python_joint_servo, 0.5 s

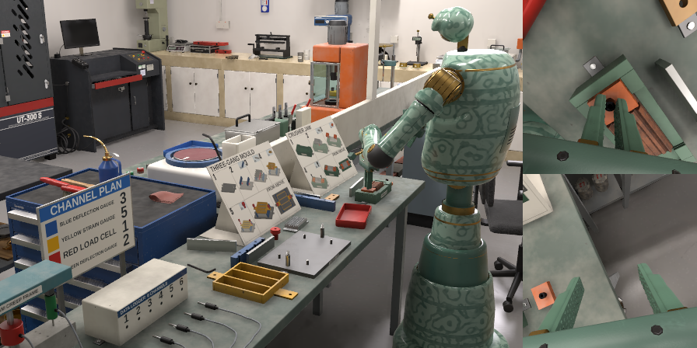R joints 38 78 -77 136 46 -78 -72, 326 -335 944, 42 -9 -90, -22 -98 0, 66. L joints 37 20 -67 100 79 -118 -34, 351 67 869, 0 0 -100, 65 -76 0, 12. Torso joints 436. Base. Camera -482 2400 1669, 47 -83 -29, -87 -49 -1
right.servo_j([0.671, 1.369, -1.350, 2.371, 0.808, -1.358, -1.257])
right.gripper.move(0.066)
left.servo_j([0.650, 0.351, -1.171, 1.749, 1.371, -2.052, -0.589])
left.gripper.move(0.012)
torso.move(0.436)
base.move(0.000, 0.000, 0.000)

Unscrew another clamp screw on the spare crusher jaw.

right.servo_j([0.671, 1.371, -1.350, 2.374, 0.809, -1.358, -1.257])
left.servo_j([0.562, 0.306, -1.051, 1.756, 1.347, -2.159, 0.499])
left.gripper.move(0.000)
